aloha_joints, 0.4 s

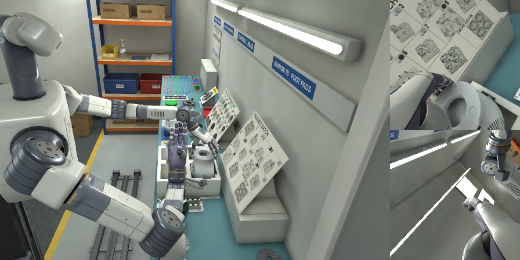R joints 52 19 -91 80 -126 -77 -2, 500 30 441, -8 -7 99, 41 91 9, 96, tips 16 -36 106, 21 130 107, 4 131 108, -12 131 104, -31 125 83. L joints 53 36 -54 72 71 -54 -20, 677 204 203, 4 -2 -100, -75 66 -4, 96, tips 13 8 123, 22 -110 122, 4 -106 125, -13 -102 121, -28 -114 95. Torso joints 856. Base. Camera 204 -817 929, 34 82 -47, 93 -36 4
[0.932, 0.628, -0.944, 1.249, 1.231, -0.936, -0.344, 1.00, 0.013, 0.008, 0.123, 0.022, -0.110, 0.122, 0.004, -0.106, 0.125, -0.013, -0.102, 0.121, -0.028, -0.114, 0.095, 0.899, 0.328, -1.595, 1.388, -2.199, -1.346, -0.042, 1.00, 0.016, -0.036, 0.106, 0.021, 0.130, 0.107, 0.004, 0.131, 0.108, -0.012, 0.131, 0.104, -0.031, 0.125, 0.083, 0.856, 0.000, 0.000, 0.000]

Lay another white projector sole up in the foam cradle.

[0.883, 0.592, -0.946, 1.174, 1.229, -0.865, -0.407, 0.89, 0.011, -0.008, 0.124, 0.021, -0.100, 0.126, 0.004, -0.092, 0.126, -0.012, -0.093, 0.122, -0.028, -0.114, 0.095, 0.899, 0.329, -1.595, 1.389, -2.199, -1.346, -0.043, 1.00, 0.015, -0.036, 0.106, 0.021, 0.130, 0.107, 0.004, 0.130, 0.109, -0.012, 0.132, 0.104, -0.030, 0.125, 0.083, 0.856, 0.000, 0.000, 0.000]
